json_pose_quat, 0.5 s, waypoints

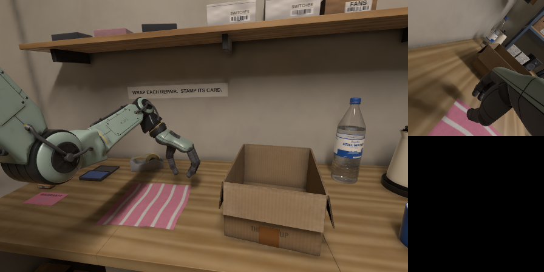R 648 -155 85, -1 0 -100, 13 -99 0, 34, tips 19 30 149, 27 82 150, 5 83 150, -16 83 145. Camera -28 -381 417, 94 20 -28, 19 -98 -5
{"arm": {"position": [0.648, -0.155, 0.085], "rotation": [0.001, 0.998, 0.065, -0.004], "gripper": 0.034, "thumb": [0.019, 0.030, 0.149], "index": [0.027, 0.082, 0.150], "middle": [0.005, 0.083, 0.150], "ring": [-0.016, 0.083, 0.145]}}

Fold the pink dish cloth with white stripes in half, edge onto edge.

{"arm": {"position": [0.658, -0.137, 0.054], "rotation": [0.000, 1.000, 0.019, 0.000], "index": [0.027, 0.083, 0.150], "middle": [0.005, 0.083, 0.149]}}
